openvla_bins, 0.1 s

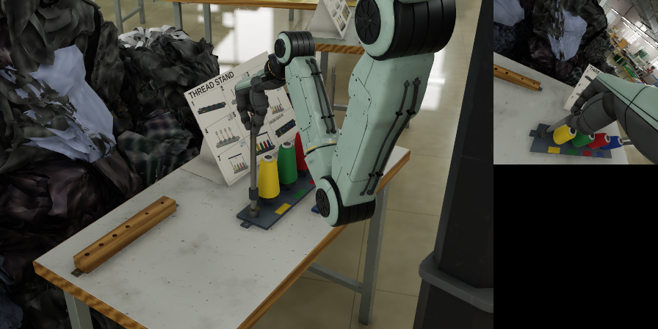R 14 -97 1435, 1 86 52, -61 -41 68, 1, tips 24 40 149, 22 68 150, 8 54 84, -14 50 75. Camera 1695, -1 -86 -51

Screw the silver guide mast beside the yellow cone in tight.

128 128 128 128 128 128 19 128 126 128 128 130 128 128 128 128 128 128 128
